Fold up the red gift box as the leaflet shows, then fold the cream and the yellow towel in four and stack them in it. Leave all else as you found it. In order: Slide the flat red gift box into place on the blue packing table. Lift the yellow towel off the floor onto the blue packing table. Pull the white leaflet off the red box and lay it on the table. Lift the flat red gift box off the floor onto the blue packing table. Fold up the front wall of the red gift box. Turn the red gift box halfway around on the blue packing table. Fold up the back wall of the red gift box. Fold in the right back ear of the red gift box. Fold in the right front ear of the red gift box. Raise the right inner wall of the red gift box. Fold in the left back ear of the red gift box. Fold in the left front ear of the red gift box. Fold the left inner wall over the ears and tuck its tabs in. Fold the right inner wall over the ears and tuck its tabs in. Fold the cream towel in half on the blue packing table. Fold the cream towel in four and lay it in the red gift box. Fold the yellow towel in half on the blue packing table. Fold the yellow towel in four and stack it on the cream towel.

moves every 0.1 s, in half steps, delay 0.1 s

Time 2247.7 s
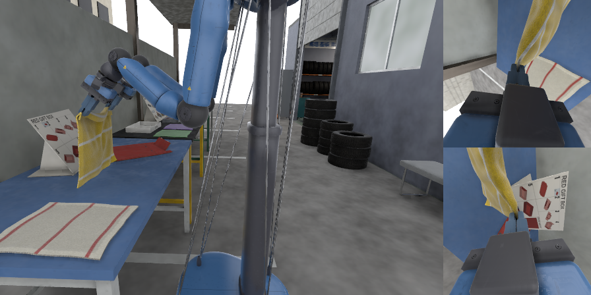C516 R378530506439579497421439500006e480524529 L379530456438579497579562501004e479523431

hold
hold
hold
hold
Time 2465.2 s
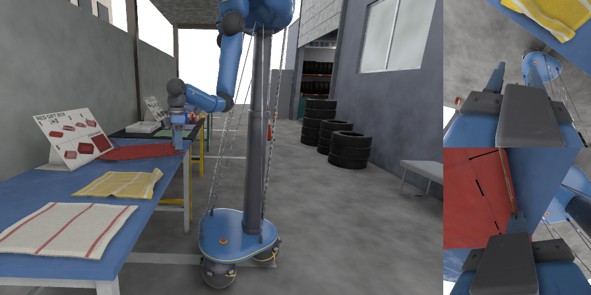C516 R423598633491599496590510541002e503524662 L455565479500600500466500594051e499523542

R528500496500498500500 B514500494
R527500497 B514500495
R525500498502498499500 B513501496
R522500498 B512501496
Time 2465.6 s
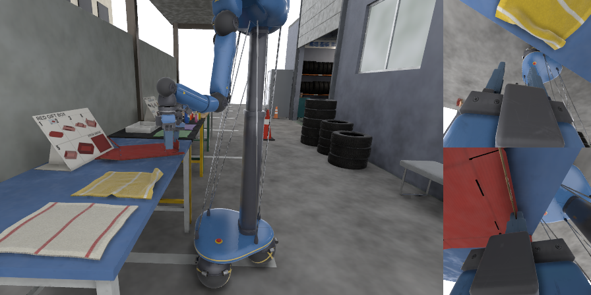C516 R423598634490599496590511542002e502524664 L446565480500600500468500595051e492523542

R519500497 B510501496
R518500498 B509500496
R513500499501500502500 B507500497
R512500500 B506500498
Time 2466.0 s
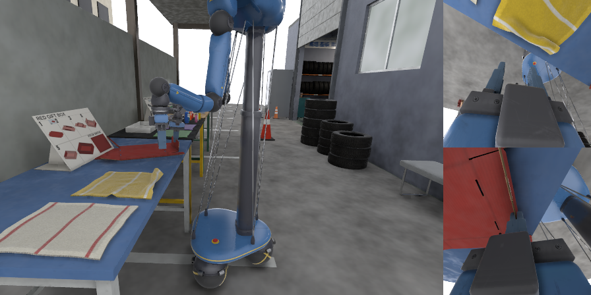C516 R423598634491599496590510541002e502524665 L440565480501600500469500595051e487523542

R508500502 B504501499
hold
R502500499
hold
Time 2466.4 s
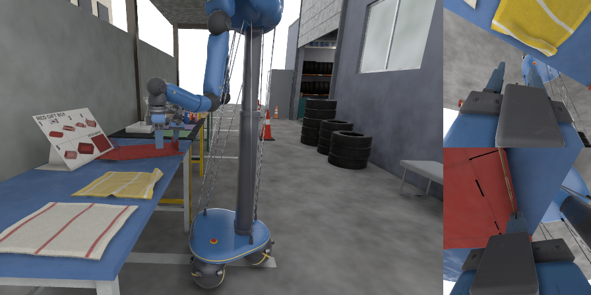C516 R423598634490599496590511541002e502524665 L438565480501600500469500595051e486523541

hold
hold
hold
hold
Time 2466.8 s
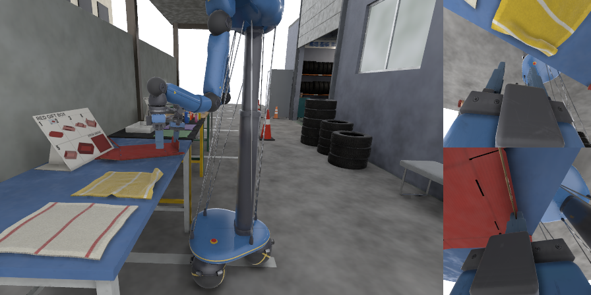C516 R424598633490599496590511541002e502524665 L439565480500600500469500595051e486523541

hold
hold
hold
hold
hold
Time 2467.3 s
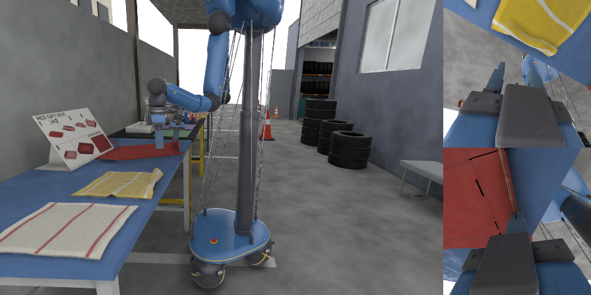C516 R423598633490599496590511541002e502524665 L439565480500600500469500595051e486523541

hold
hold
hold
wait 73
R505492516502500499500
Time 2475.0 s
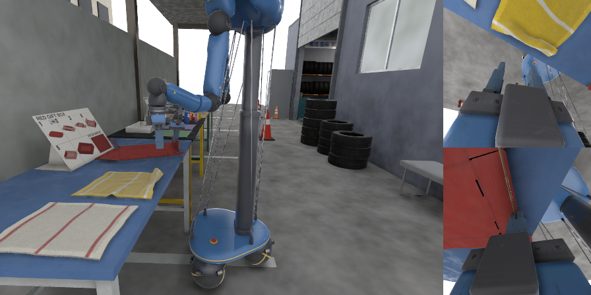C516 R423598633490599496590511541002e502524665 L439565480500600500469500595051e486523541

R509486530500498500500
R512484537500496500500
R510484539502496499500
R509484540502496499500
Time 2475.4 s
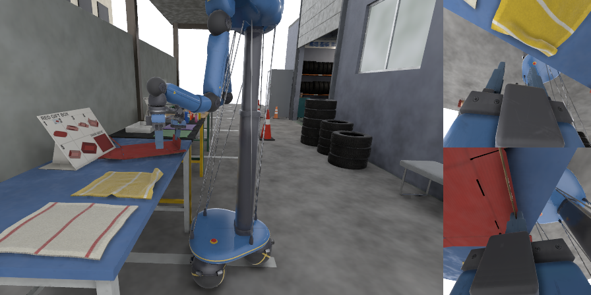C516 R425595641490599496589511544002e507523665 L439565480500600500469500595051e486523541

R507486541502496499500
R504484540502496499500
R504484540502494499500
R504484540500494500500
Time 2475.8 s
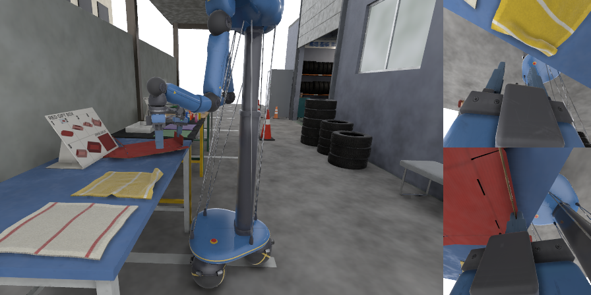C516 R427591650491599496587510548002e511522663 L439565480500600500469500595051e486523541

R502484541500494500500
R502484541502494499500
R502486541502494499500
R500488540500494500500
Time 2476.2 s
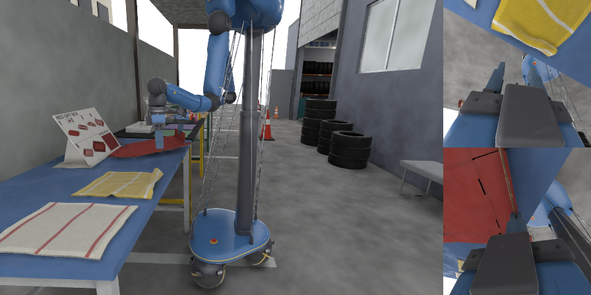C516 R427588658491599495585510552002e512522660 L439565480500600500469500595051e486523541

R500492540500494500500
R500496540502494499500
R500498540502494499500
R500498540503492501500
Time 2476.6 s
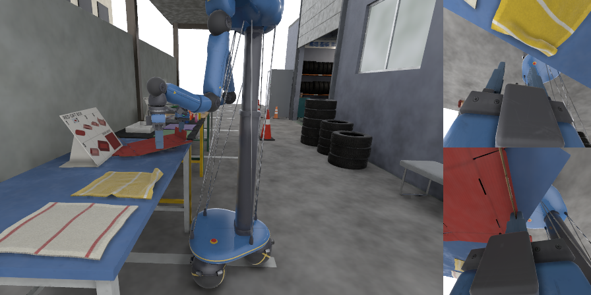C516 R427587667491599495582510556002e511522657 L439565480500600500469500595051e486523541

R499500539501492502500
R497500540500492500500
R497500540502492499500
R497500540502492499500
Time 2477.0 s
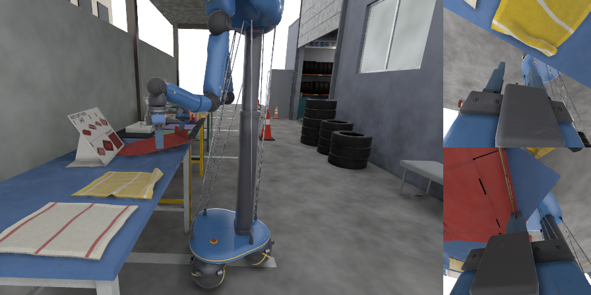C516 R426587676491599494578511562002e507523654 L439565480500600500469500595051e486523541

R496498538502492499500
R495498536502492499500
R495500536502492499500
R492500536500492500500
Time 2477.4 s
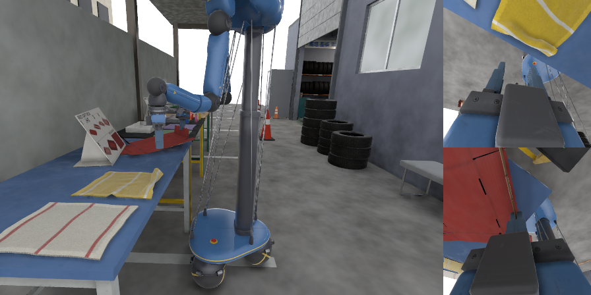C516 R425587684492599494574510567002e502524654 L439565480500600500469500595051e486523541

R494500535500492500500
R494500535502492499500
R493498533502492499500
R490498532502492499500
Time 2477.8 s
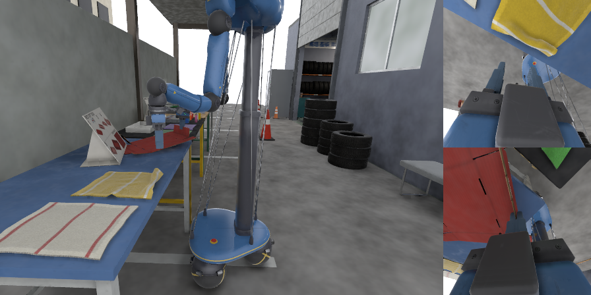C516 R424587692492599493569510571002e497524656 L439565480500600500469500595051e486523541

R490500530500492500500
R495500518
hold
hold
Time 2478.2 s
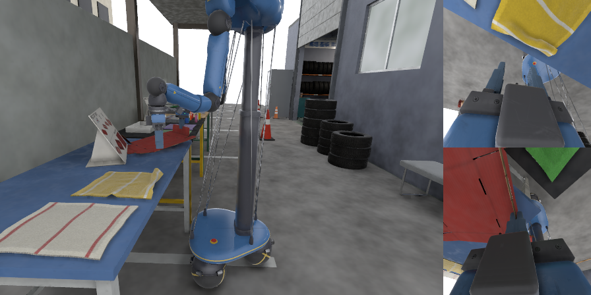C516 R422587696492599492567511574002e494524658 L439565480500600500469500595051e486523541

hold
R495498515502496499500
R491500527500492500500
R488500529500492500500
R487500527502492499500
